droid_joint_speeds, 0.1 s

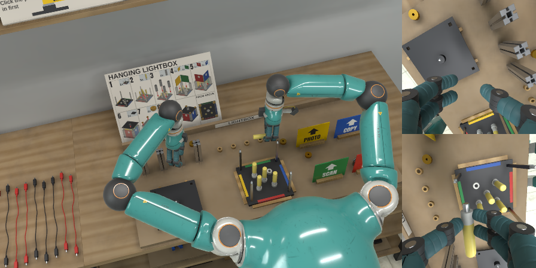R joints 137 51 -73 99 -65 93 88, 450 -14 226, 1 10 -100, -99 12 0, 10, tips 0 -15 145, 12 11 147, -12 12 147. L joints 145 92 -96 109 -65 97 16, 456 303 207, 0 0 -100, 87 -50 0, 28, tips 0 23 145, 12 -22 147, -12 -22 147. Torso joints 362. Base. Camera -558 350 1549, 63 -8 -77, -22 -97 -8

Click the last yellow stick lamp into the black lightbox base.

[-0.31, 0.60, 0.22, 0.49, 0.13, -0.78, -0.30, 1.00, 0.000, 0.000, 0.000, 0.000, 0.000, 0.000, 0.000, 0.000, 0.000, 0.03, 0.01, 0.02, -0.01, 0.01, 0.03, 0.00, 0.77, 0.000, 0.000, 0.000, 0.000, 0.000, 0.000, 0.000, 0.000, 0.000, -0.011, 0.000, 0.000, 0.00]
